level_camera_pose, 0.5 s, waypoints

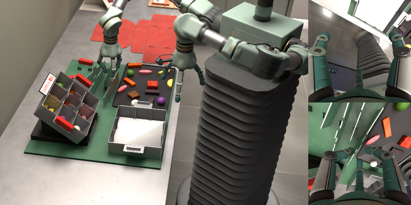R -141 1127 1757, 0 100 -1, 98 0 -21, 30, tips 0 -22 146, 20 12 147, -20 12 147. L 138 938 1386, 0 100 0, -76 0 65, 142, tips 0 82 147, 71 -41 147, -71 -41 147. Base. Camera 1259, 3 59 81, 100 -4 0
R465782689500600499598500479030t500500500i500500500m500500500 L534735597500600500424500565142t500500500i500500500m500500500 B500500500

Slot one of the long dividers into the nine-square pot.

R465793688500600499598500479029
